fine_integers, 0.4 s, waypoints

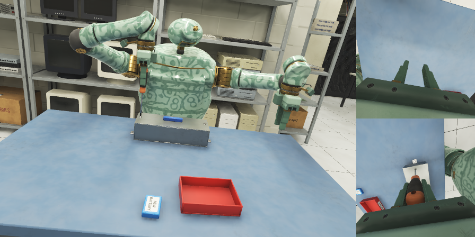R 425 -136 230, 1 0 -100, -100 -3 -1, 32. L 520 398 149, 0 0 -100, 100 -1 0, 36. Base. Camera 1380 -23 463, -93 4 -36, 0 99 12
42485,-13580,23026,-22508,21802,-39,3153,51965,39772,14891,22326,22094,-43,3615,0,0,0

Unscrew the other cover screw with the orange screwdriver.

42206,-13707,22882,-29517,10462,11,16,51947,39769,14892,22328,22096,-46,3615,0,1,0
